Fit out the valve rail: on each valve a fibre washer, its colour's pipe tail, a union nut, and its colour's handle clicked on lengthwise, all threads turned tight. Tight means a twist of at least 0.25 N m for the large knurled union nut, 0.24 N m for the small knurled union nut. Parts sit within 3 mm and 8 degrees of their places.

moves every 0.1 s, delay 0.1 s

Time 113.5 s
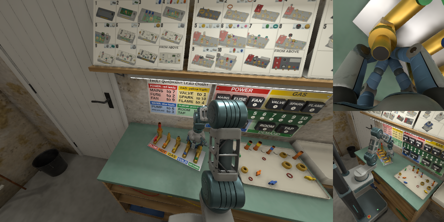C537 R550676381500600500409500541007t500487658i514500658m500513658r488500658e550561329

R500486500
R500487500
R500489500
R500494500
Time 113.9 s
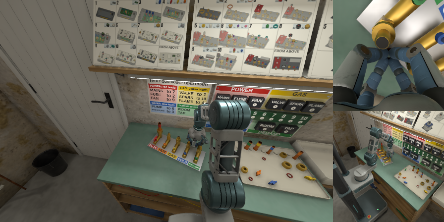C537 R550670381500600500409500540007t500487658i514500658m500513658r488500658e550560326

hold
R500500500
hold
R500498500
R500493500
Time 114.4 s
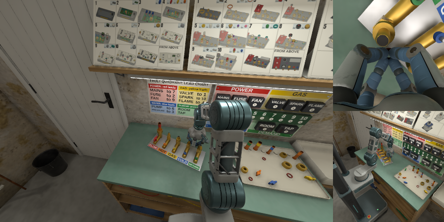C537 R550669381500600500409500540007t500487658i514500658m500513658r488500658e550559325

R499485500
R496472501500503500500
R492463502500507500500
R487465503500512500500
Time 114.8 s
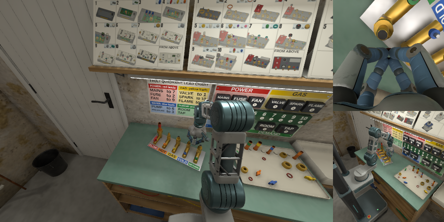C537 R549663382500600500409500542007t500487658i514500658m500513658r488500658e550558321

R483472503499516500500
R480480504499518500500
R479486505500518500500
R480490505500518500500
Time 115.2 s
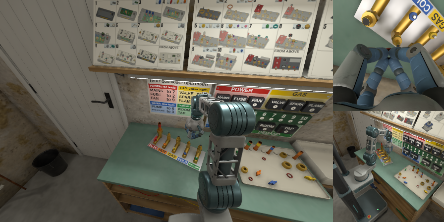C537 R542650383500600500420500560007t500487658i514500658m500513658r488500658e546556317

R481493504500518500500
R480495504500517500500
R480497504500517500500
R480497505500518500500
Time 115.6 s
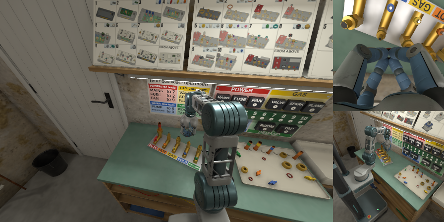C537 R534647385500600500439500579007t500487658i514500658m500513658r488500658e541556317

R481499504500518500500
R482502504500516500500
R483507504500514500500
R488512503500510501500
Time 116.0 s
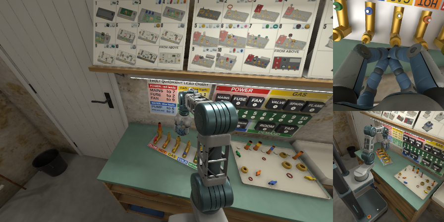C537 R526647386500600500461500592007t500487658i514500658m500513658r488500658e536557319

R494514501500506501500
R499510500
hold
hold
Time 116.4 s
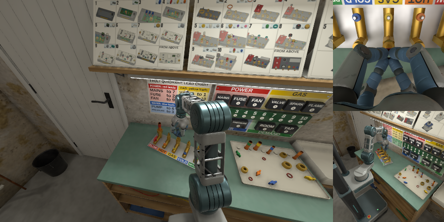C537 R522652387500600500470500596007t500487658i514500658m500513658r488500658e534559322

hold
R500504500
R501508500
R501510500
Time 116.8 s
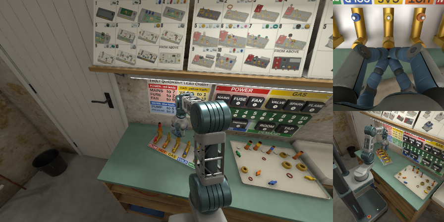C537 R522653387500600500470500595007t500487658i514500658m500513658r488500658e534559322

R500510499
hold
R500502500
hold
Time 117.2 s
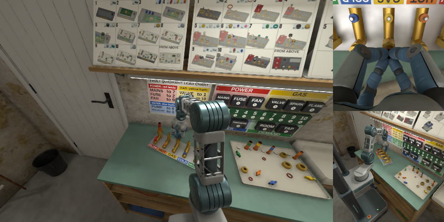C537 R522656387500600500470500595007t500487658i514500658m500513658r488500658e534559323

hold
Rt500514492i479500488m500480487r520500487
Rt500503496i492500494m500493494r507500494
Rt500491498i507500498m500508498r491500498
Rt500487500i512500500m500513500r486500500
Rt500486501i514500501m500515501r484500501
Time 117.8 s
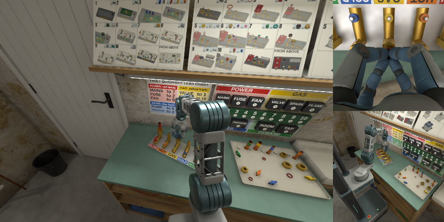C537 R522656387500600500470500595009t500486656i514500656m500514656r487500656e534559323

Rt500493501i509500501m500509501r490500501
Ri503500500r496500500
hold
Rr501500500
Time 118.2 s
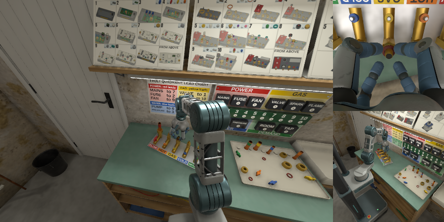C537 R522656387500600500470500595035t500473657i527500657m500527657r473500657e534559323

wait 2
R500492500
R504485500
R519484499500499499500
R535489498500498499500
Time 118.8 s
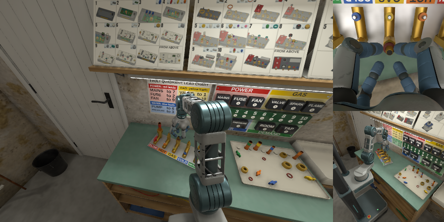C537 R524652387500600500470500595035t500473657i527500657m500527657r474500657e535559322

R548495497500497500500
R553499496500496501500
R555500496500496500500e522498497
R556500497500497500500
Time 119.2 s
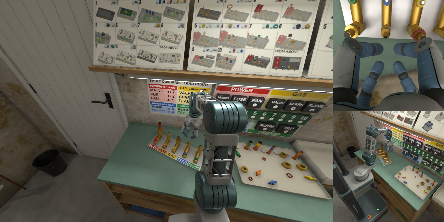C537 R541650386500600500466500594035t500473657i527500657m500527657r474500657e543557319

R555501497500497500500
R556501496500496500500
R555501496500496499500
R554500496500497499500
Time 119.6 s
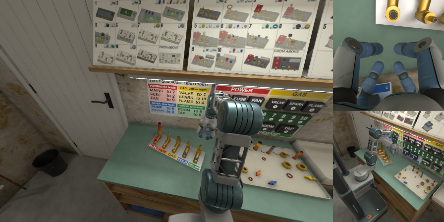C537 R567650385499600500460499592035t500473657i527500657m500527657r474500657e553557319

R555501497500497499500
R556501497500496500500
R555500497500496500500
R555501496500497500500
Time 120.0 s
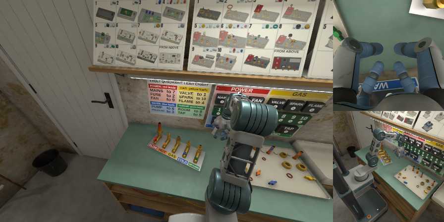C537 R591651384500600500455500589035t500473657i527500657m500527657r474500657e565558321

R555501496500497499500
R555501497500497499500
R555500497500496500500
R555501497500496500500
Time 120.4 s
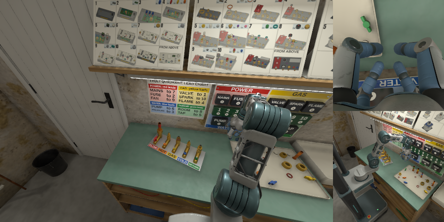C537 R611651383500600500451500587035t500473657i527500657m500527657r474500657e578562323

R555501496501497499500
R555501496501497499500
R555500496500497499500
R555502497500496500500
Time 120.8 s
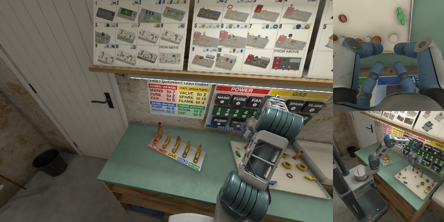C537 R638651381500600500446500584035t500473657i527500657m500527657r474500657e593568325

R551506498
R544510497501497499500
R528514498
R512516500
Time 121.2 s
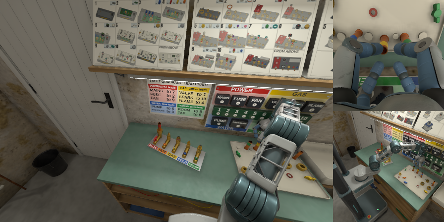C537 R657654380500600500442500582035t500473657i527500657m500527657r474500657e608580327

R503511501
R500504500500500500500
hold
hold
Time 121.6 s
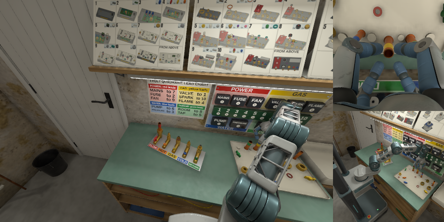C537 R659658380500600500442500582035t500473657i527500657m500527657r474500657e610583328

R499507501
R499515501
R500522500
R500525500
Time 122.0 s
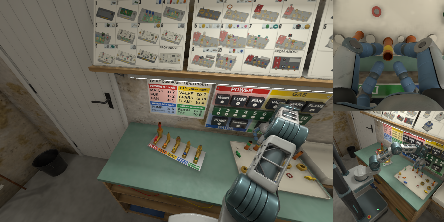C537 R659662380500600500442500582035t500473657i527500657m500527657r474500657e611583328

R500524499
R500519500
R500510500
hold
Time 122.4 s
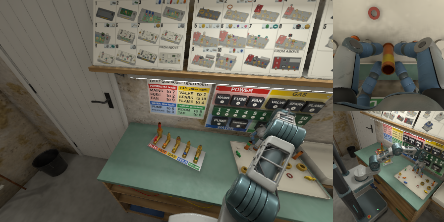C537 R659671380500600500442500582035t500473657i527500657m500527657r474500657e612586329

R500500500
Rt500504500i496500500m500496500r504500500
hold
Rt500504500i496500500m500496500r505500500
Rt500504500i496500500m500496500r505500500
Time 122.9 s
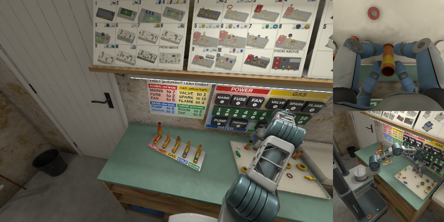C537 R659672380500600500442500582030t500476657i524500657m500524657r476500657e612586329

Rt500504500i496500500m500496500r505500500
Rt500504500i496500500m500496500r505500500
Rt500504500i496500500m500496500r505500500
Rt500502500i498500500m500496500r499500500
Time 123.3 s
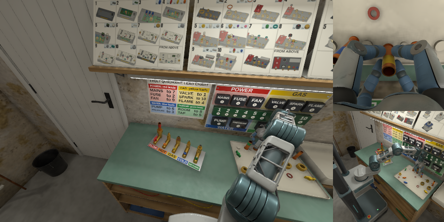C537 R659671380500600500442500582021t500480657i520500657m500520657r481500658e612586329

Rt500501500m500499500r502500499
Rt500504498i493500497m500494497r508500496
Rt500508496i488500494m500489494r514500493
Ri489500495m500490495r512500495
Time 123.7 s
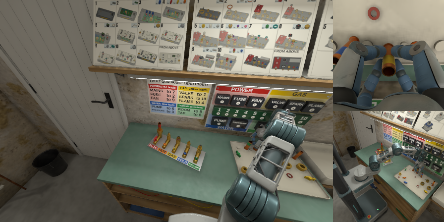C537 R659671380500600500442500582019t500481658i519500658m500519658r482500658e612586329

Rt500506497r511500495
hold
hold
R500491500
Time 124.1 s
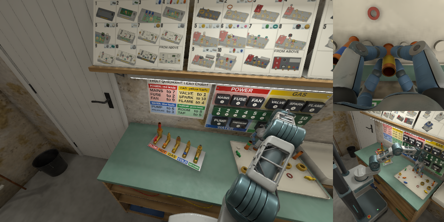C537 R659672380500600500442500582017t500482657i519500657m500518657r483500657e612586329

R499481500
R496467500
R491457500
R481453501500501500500
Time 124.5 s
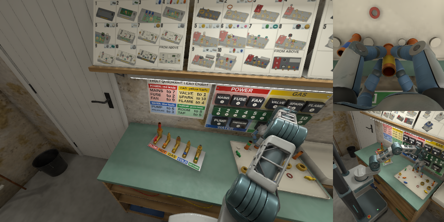C537 R658664380500600500442500582017t500482657i519500657m500518657r483500657e610583328

R470456502500502500500t500507497i488500494m500489495r513500494
R458466503499503500500t500508496i486500493m500487494r514500493
R451476503499503500500t500509495m500487493r515500492
R446486504500504501500
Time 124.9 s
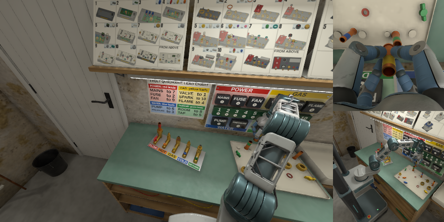C537 R649648381501600501444500583017t500482657i518500657m500518657r483500657e601572325

R444492503500504501500
R444496503499504501500t500508496
R443497504499503500500e463487496
R443497504499503500500e463489496
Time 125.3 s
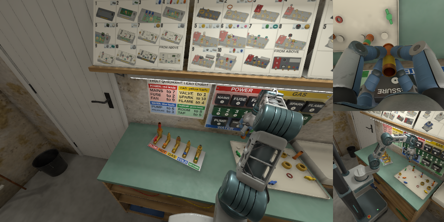C537 R624642382500600501449500586016t500482656i518500657m500518657r483500657e585563322

R443497504500504501500e466490495
R444497503500504501500
R445497503500504501500
R443496504499503500500
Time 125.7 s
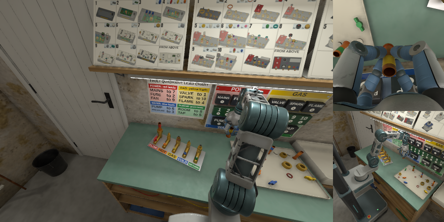C537 R600641383500600501454500589016t500482656i518500657m500518657r483500657e570558319

R443497504499503500500
R444497503500503501500
R444497503500504501500
R444497503500504500500
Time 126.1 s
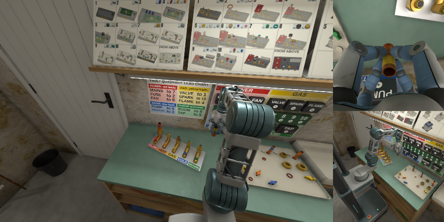C537 R576640384500600500459500591016t500482656i518500657m500518657r483500657e558556316

R444497504500504500500i485499492m500487493
R444497504499503501500
R444496503499503501500
R444497504500503500500
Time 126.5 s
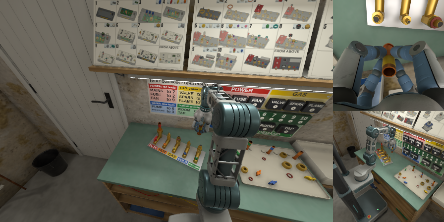C537 R552638386500600500464500593016t500482656i518500657m500518657r483500657e547556316

R445499504501504500500
R450507503500503501500
R458515502500503501500
R475519502
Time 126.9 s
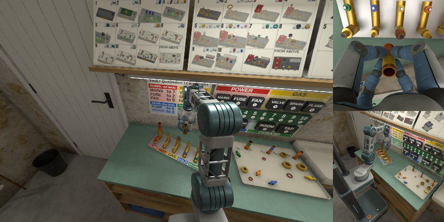C537 R529639387500600500469500595016t500482656i518500657m500518657r483500657e537556317

R490518500
R499511500
R500504500
Rt500506498i488499494m500489495r512499494
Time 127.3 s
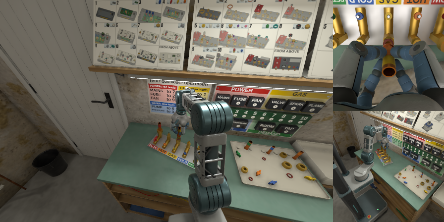C537 R522646387500600500470500595016t500482656i518500657m500518657r483500657e534558320

Rt500505498i490499495m500491496r510499495
R501500500i490499495r510499495
R501503501i490499495r510499495
R502507501i490499495r510499495
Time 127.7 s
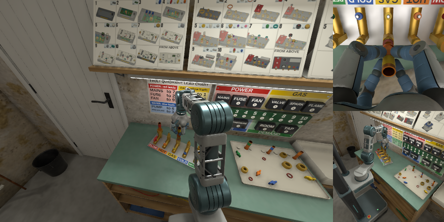C537 R522646387500600500470500595017t500482657i518500657m500518657r483500657e534558320

R501510501
R501510500
R500511500
R500510500
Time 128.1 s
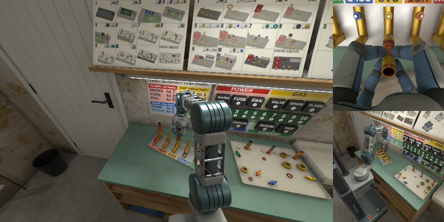C537 R523650387500600500470500595017t500482657i518500657m500518657r483500657e534558321

R500506500
hold
hold
Rt500503499i495499498m500495498r505499498
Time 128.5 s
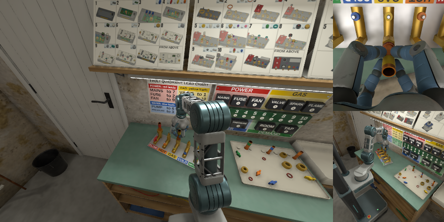C537 R523653388500600500470500595017t500482657i518500657m500518657r483500657e534559322

Rt500500499i499500500m500499500r501500500
Rt500498500i502500500m500502500r498500500
Rt500496500i504500500m500504500r496500500
Rt500493500i507500499m500507499r492500499
Ri507500500m500507500r492500500
Ri504500500r495500500
